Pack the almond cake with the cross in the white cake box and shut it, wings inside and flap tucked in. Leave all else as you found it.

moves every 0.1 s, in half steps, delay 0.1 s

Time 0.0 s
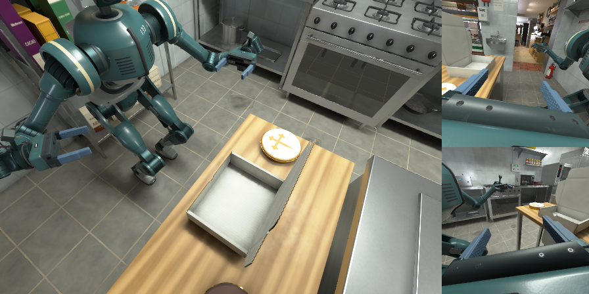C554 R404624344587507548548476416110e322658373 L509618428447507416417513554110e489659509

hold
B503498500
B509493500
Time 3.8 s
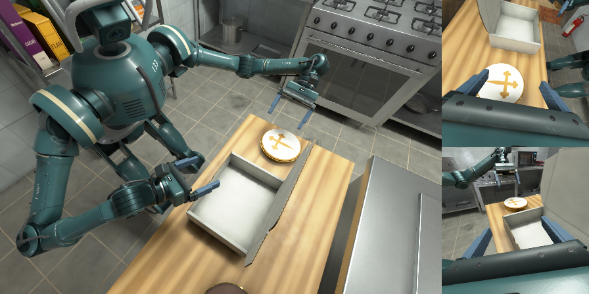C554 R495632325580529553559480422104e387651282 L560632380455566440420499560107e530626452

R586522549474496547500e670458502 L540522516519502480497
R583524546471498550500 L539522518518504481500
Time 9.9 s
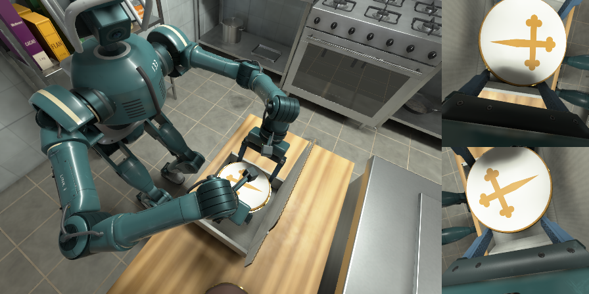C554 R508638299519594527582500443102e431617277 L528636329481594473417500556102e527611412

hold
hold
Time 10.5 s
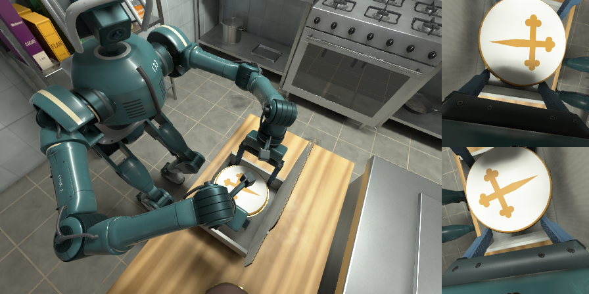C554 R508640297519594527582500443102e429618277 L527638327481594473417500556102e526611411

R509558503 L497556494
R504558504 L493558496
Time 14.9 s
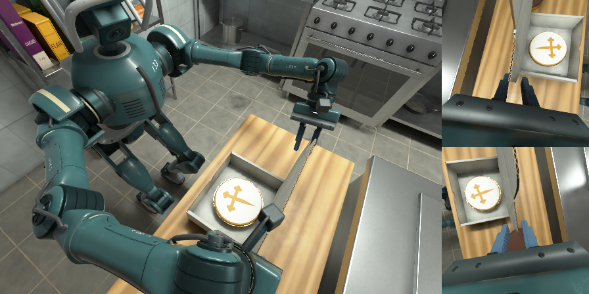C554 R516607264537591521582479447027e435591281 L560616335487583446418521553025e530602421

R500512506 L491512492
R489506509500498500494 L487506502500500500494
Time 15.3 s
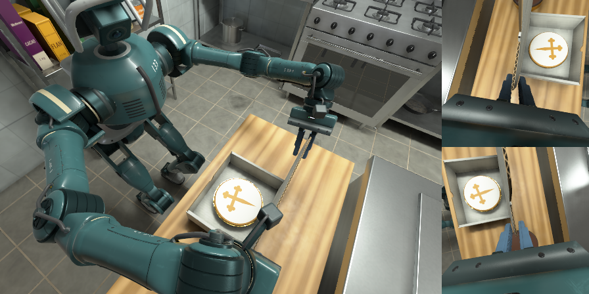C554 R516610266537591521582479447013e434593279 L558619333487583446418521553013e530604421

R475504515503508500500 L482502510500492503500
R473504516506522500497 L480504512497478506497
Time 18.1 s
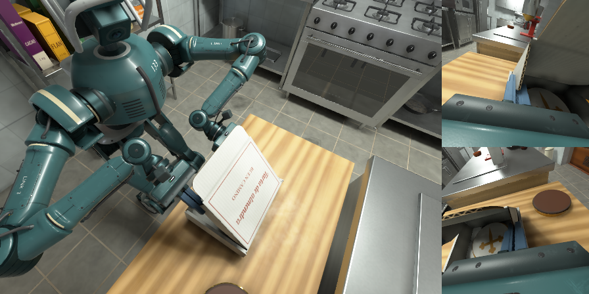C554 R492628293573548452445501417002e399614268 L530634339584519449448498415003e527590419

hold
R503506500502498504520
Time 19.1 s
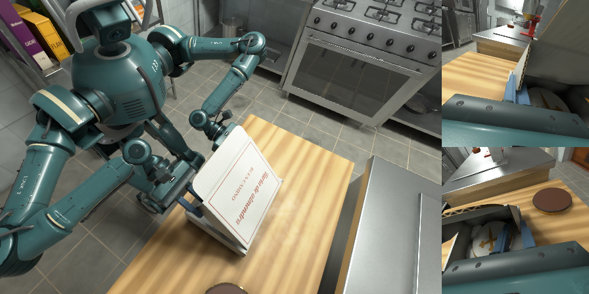C554 R491629293572551453445501416022e399614268 L530634339583520449448498415002e527589419

R449480490507498518500
R461474474506492528500
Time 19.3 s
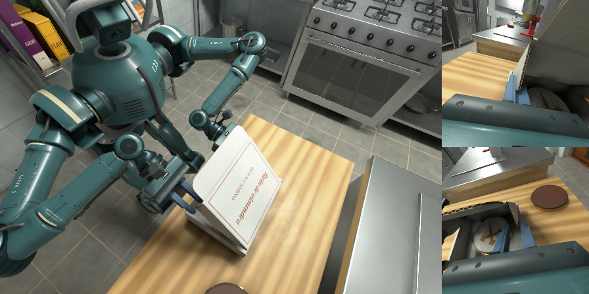C554 R486627295570555455446500416022e396611268 L530634339583520449448498415002e527589419

R488462461498480540500
R513452463490466545503
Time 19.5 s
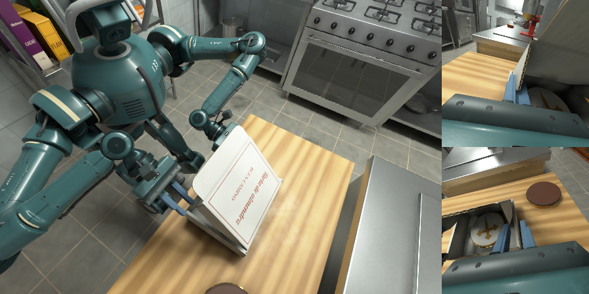C554 R482624292565563458448498415022e391608268 L530634339583520448448499415002e527589419

R526446473484456548500
R534448488481450546512e567456506
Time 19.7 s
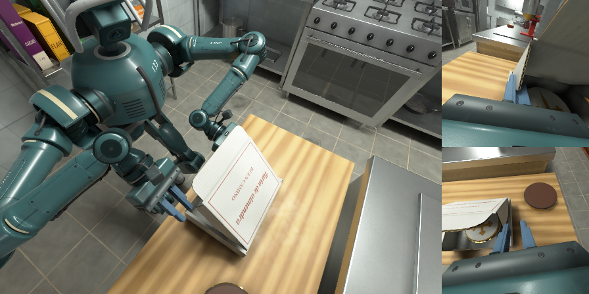C554 R482620288560571462456490411022e393605268 L530634339583520448448499415002e527589419

R541454503480444544500e575452511
R546456513480438541514
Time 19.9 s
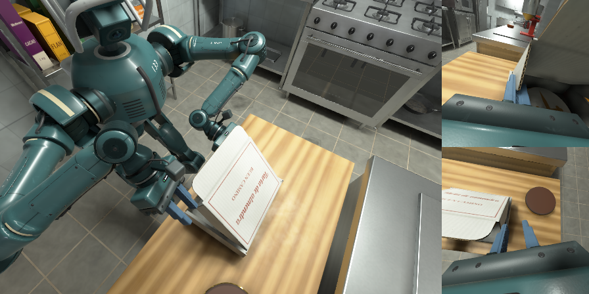C554 R486612286551580469481476405034e400600268 L530634339583520448448499415002e527589419

R547458517480436541500
R549464533480438536507e574440532
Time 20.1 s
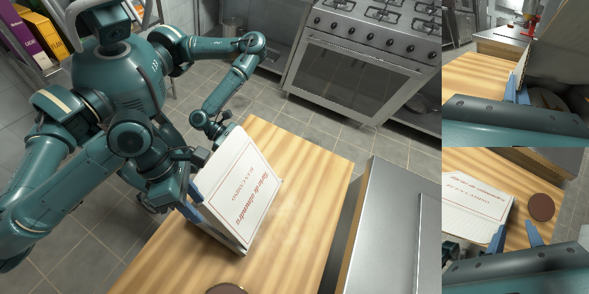C554 R490609287546585473501469405041e409595270 L530634339583520448448499415002e527589419

R552474558482444527500e566434538
R553480575485450522500e566442544
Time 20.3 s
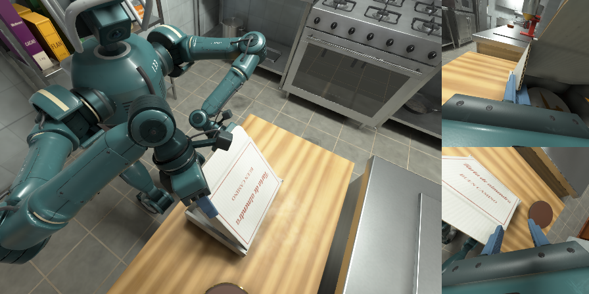C554 R497603290537590478535465413052e418589273 L530634339583520448448499415002e527589419

R550490584488458516500e563452547
R549494588490462513503e559456551
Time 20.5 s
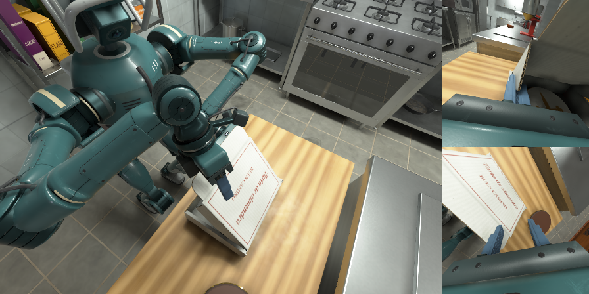C554 R503601299533592480555464424052e425582278 L530634339583520448448499415002e527589419

R550494589490460513500e563466555
R533504576490468510500
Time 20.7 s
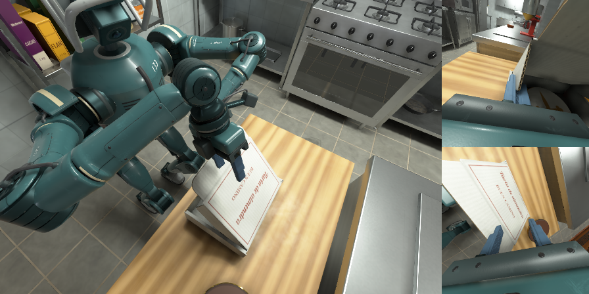C554 R508600309531593481567464435055e432577284 L530634339583520449448499415002e527589419

R505520555494480506500
R485532536499490501500
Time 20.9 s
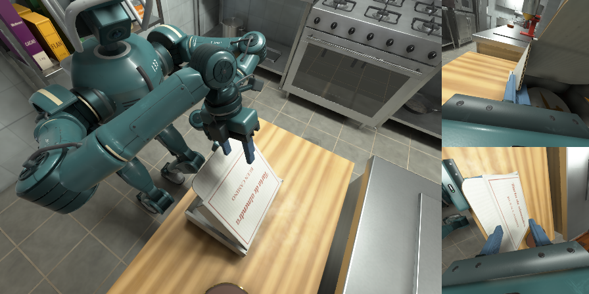C554 R513600317529594481576465445055e438575289 L530634339583520448448499415002e527589419

R481534520
R485538513
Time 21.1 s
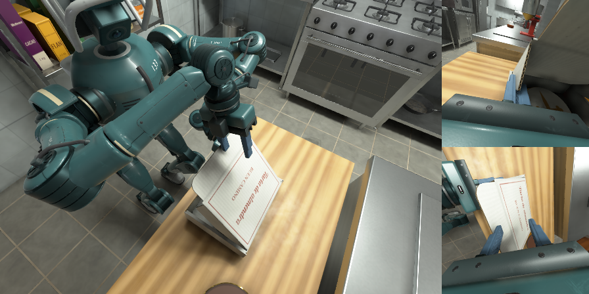C554 R512602321529594481579466449055e439576289 L530634339583520448448499415002e527589419

R489544509
R493548504
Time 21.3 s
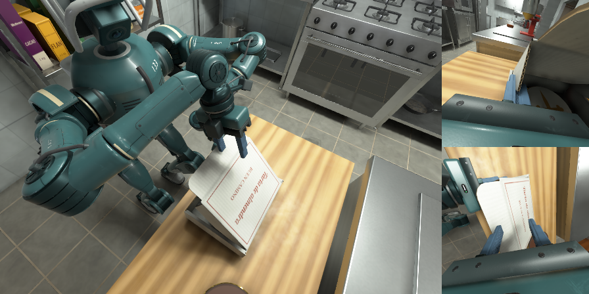C554 R509606323529594481579465449055e438577288 L530635339583520448447499415003e527589419

R496550502
R503548497500500500493
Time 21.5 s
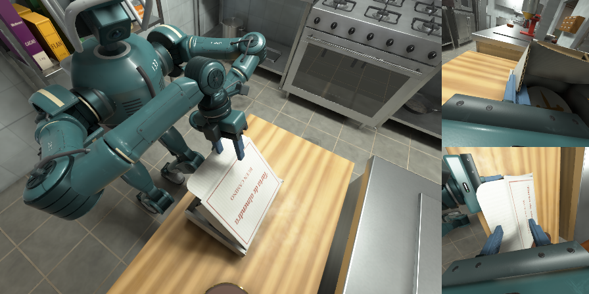C554 R508611324529594481579465449055e438579287 L530635339583520448447499415002e527589419

R513544493499500499500
R521538487497500492484
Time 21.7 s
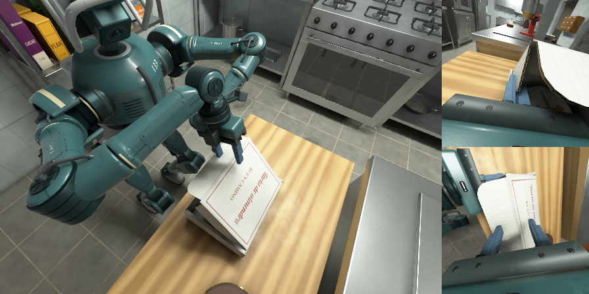C554 R508615324529594481579466450050e438581286 L530635339583520448447499415003e527590419

R528530482493500485500
R528520482488502480482
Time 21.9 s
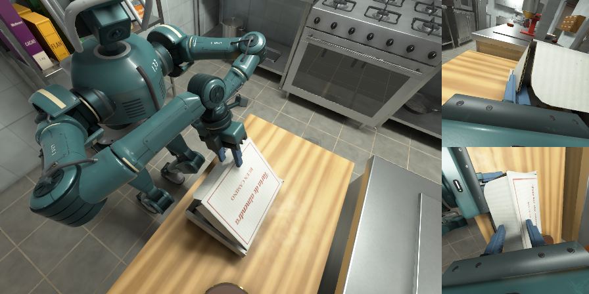C554 R510619323531593480579463450039e438583285 L531635339583521448447499415003e527589419

R521514487490502482500
R513510493493500487500
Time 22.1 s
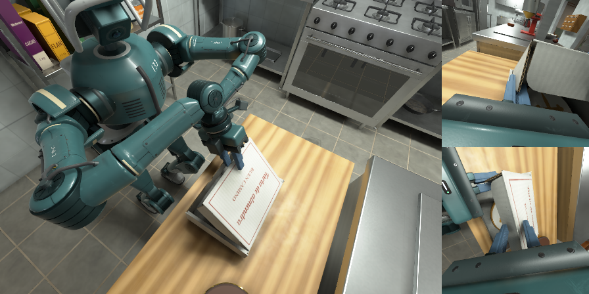C554 R513620321538589476576455452028e438584285 L531635339583521449448499415003e527589419

hold
R506508494
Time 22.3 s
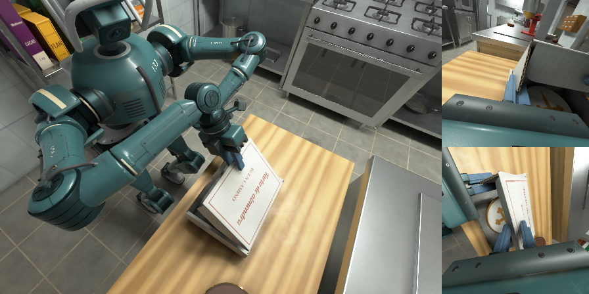C554 R514621321542587473573450454023e437584284 L531635339583521449448499415002e527589419

hold
hold
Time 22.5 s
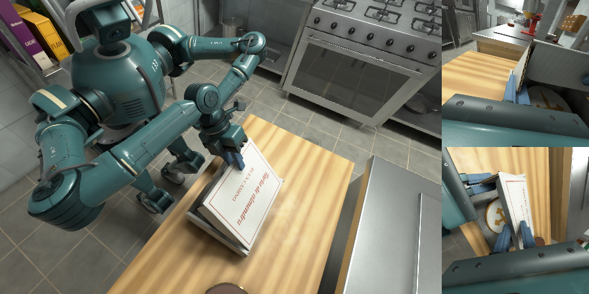C554 R514621321543586473573450454023e437584284 L531635339583521449448499415002e527589419

L500500500500500500500
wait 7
L501500499500500500518
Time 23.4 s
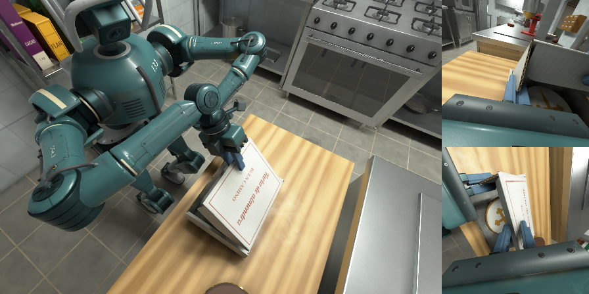C554 R514621321543586473573450454022e437584284 L531635339583521449448499415002e527589419

hold
hold
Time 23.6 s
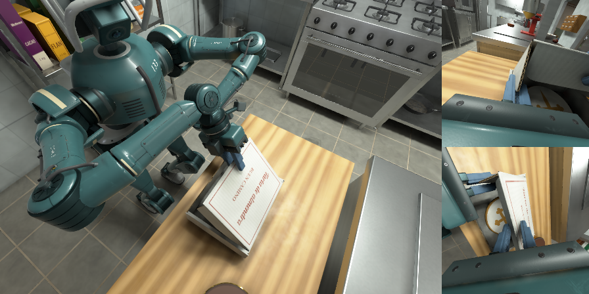C554 R514621321543586473573450454023e437584284 L531635339583521449448499415009e527589419

hold
L496504504503500503500
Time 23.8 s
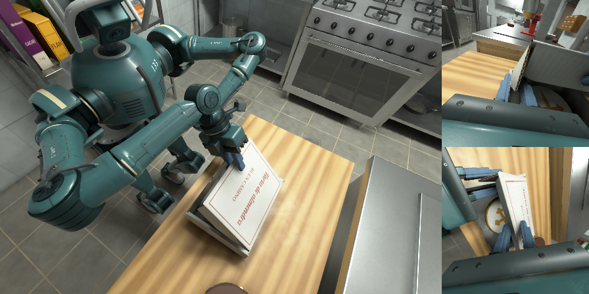C554 R514621321543586473573450454023e437584284 L531635339583521449448499415021e527589419

L476514522512502517500
L467520540520502531500
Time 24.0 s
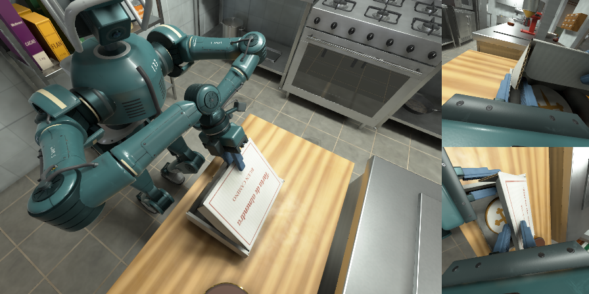C554 R514621320543586473573450454023e437584284 L530636340583524449448500415020e527589419

L496514557523502533500
R500506497500502497500 L530500567523500533500e509468603
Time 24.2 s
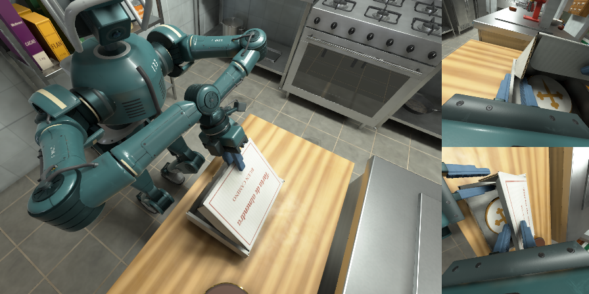C554 R514621320543586473573450454023e437584284 L526637344579535450447500415020e528589423

R493516502496502490500 L543482571525498535500
R487528505488502483500 L537466574526498539506
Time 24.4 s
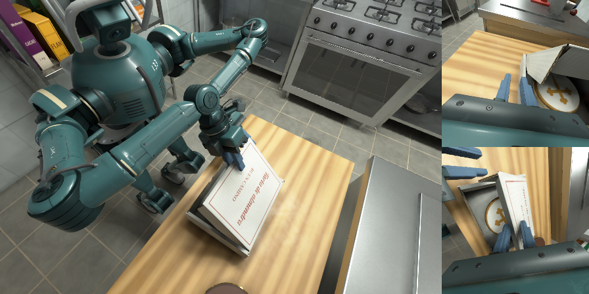C554 R514622321544585473572448454023e437584284 L530637353572552455447501415020e529585434

R482540507484502476500 L523462572525500540500
R480548509482502472500 L507466562523500536514
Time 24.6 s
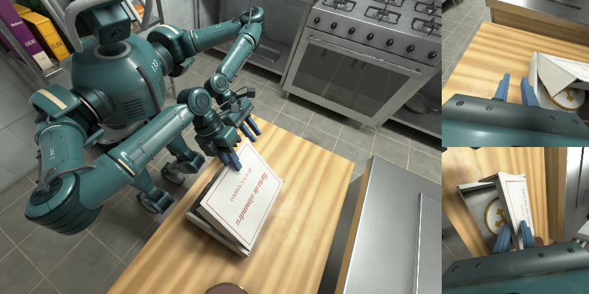C554 R512624322549582469569443456023e436585283 L533634360566564459447501415025e529582448

R482552507482500469500 L495468554523498533500
R485552507482500469500 L487470551520498531515
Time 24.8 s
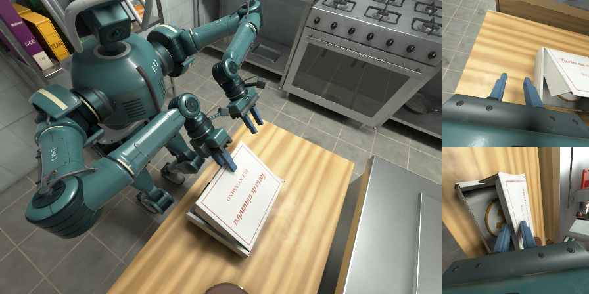C554 R509630323559572462560430462023e436587282 L534629368553578466446500416039e527580456

R486550506482502472500 L481470548520500531500
R490544504485502475500 L480472544518500528500
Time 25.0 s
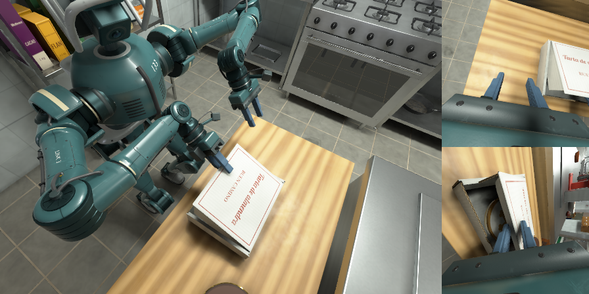C554 R508634324565564459554423466023e436590282 L532626372546584471446500416047e525578461

R493536504490500482500 L488484524512500517500
R494530503 Le496490502
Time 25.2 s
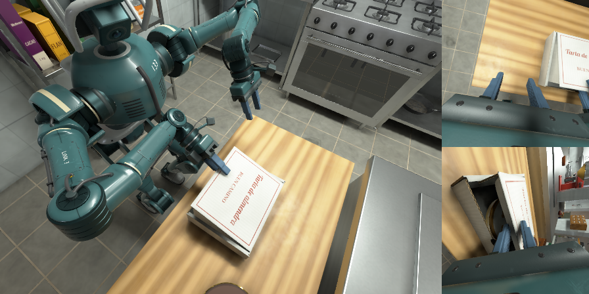C554 R507639325572553454544415472023e439594283 L530622378536591477446500416050e524577463

R494520503507500510500 L500502500
R492510503518500528505
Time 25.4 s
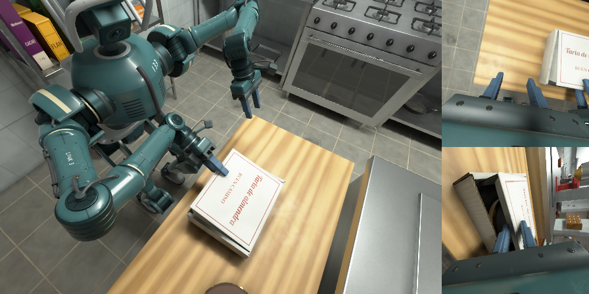C554 R506642325572552454544414472023e440596283 L530622378534591478446500416050e524576463

R492504503526500545500
R493500502534500554509
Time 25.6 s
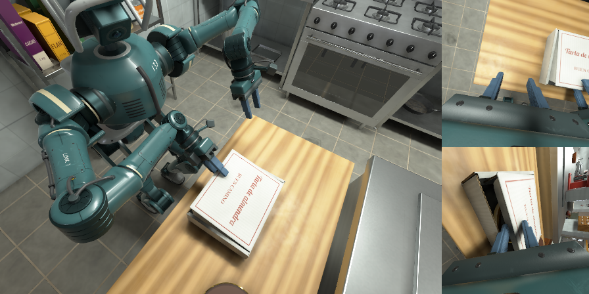C554 R505643326565564459554423466029e439595282 L529622378535591478446501416050e523576463

R490498504537500557500
R490496507534500552521
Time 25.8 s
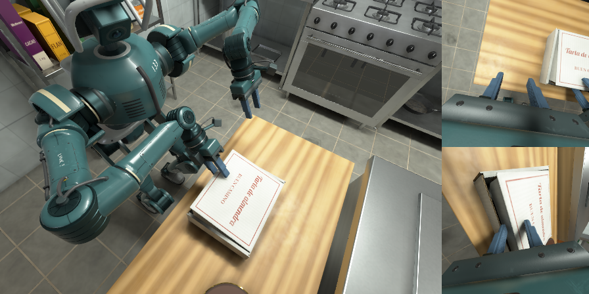C554 R504643326549581469568442456038e437594281 L529622378535591478446501416050e523576463

R486500512522500535500
R483506512510500518522
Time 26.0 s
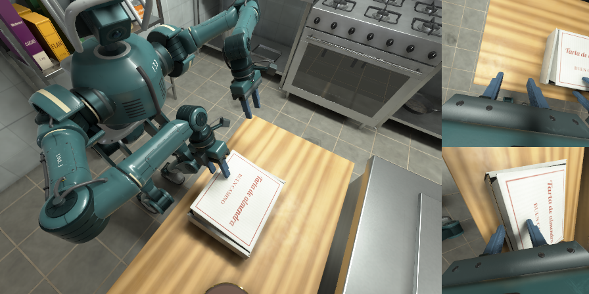C554 R503643327534592479577460450051e437593281 L529622378535591478446501416050e523576463

R483518509
R487530507
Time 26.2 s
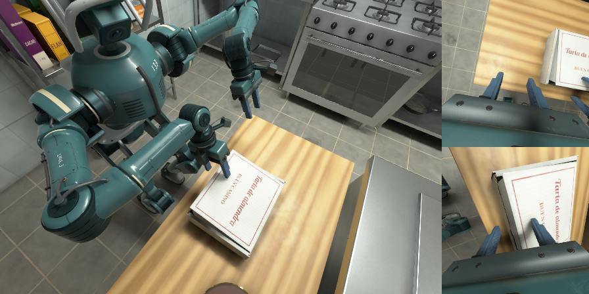C554 R501643329529594481579466449068e437594281 L529622378535591478446501416050e523576463

R492538506
R494536503
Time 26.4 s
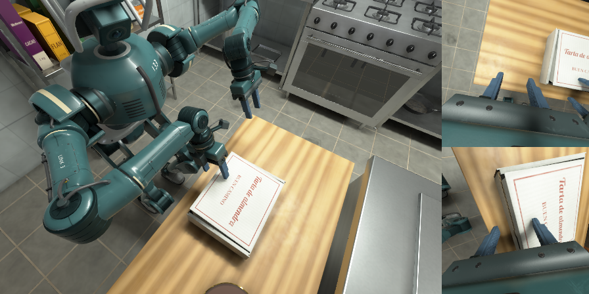C554 R500647329529594481579465449069e437595281 L529622378535591478446501416050e523576463

R497530500
R500524500
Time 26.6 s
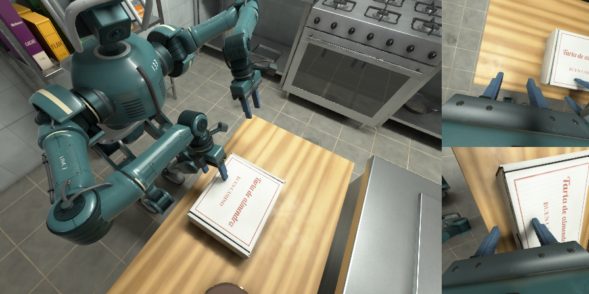C554 R500650329529594481579465450069e437597281 L529622378535591478446501416050e523576463

R500514500
hold
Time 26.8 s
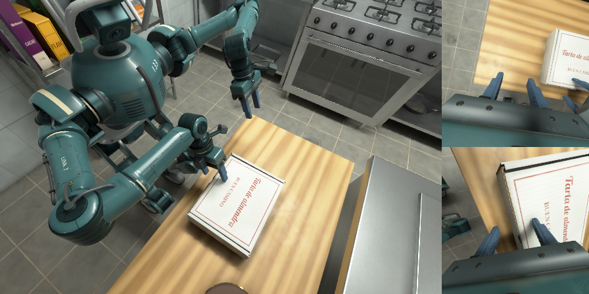C554 R499652329529594481579465450068e437598281 L529622378535591478446501416050e523576463

R500506500501500501500
hold
R500500500
R499480499e496484499
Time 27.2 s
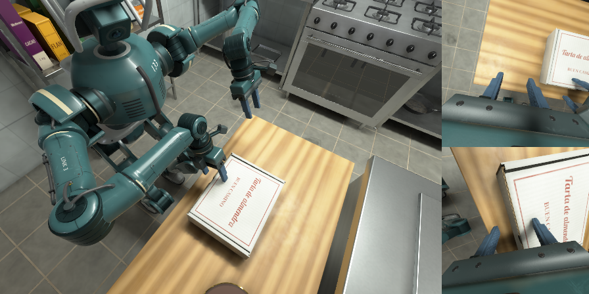C554 R499652330530594481579465450069e437598281 L529622378535591478446501416050e523576463

R497454497e491472497
R488434489e481466493
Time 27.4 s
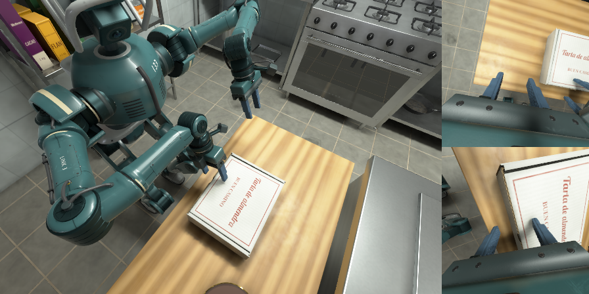C554 R499651329529594481579465450068e437597281 L530622378535591478446501416050e523576463

R477434478e467464488
R458446463499500499500e447474477
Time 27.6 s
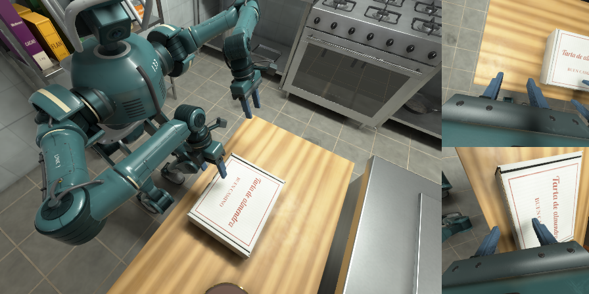C554 R498642328529594482579465449068e435594280 L529622378535591478446501416050e524576463

R445464450
R439472442499500499500
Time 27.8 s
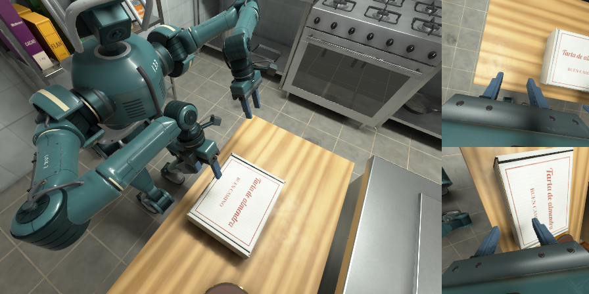C554 R492636323530594481579465450068e430590278 L530622378535591478446501416050e523576463

R438476443499500499500
R439476445499500499500
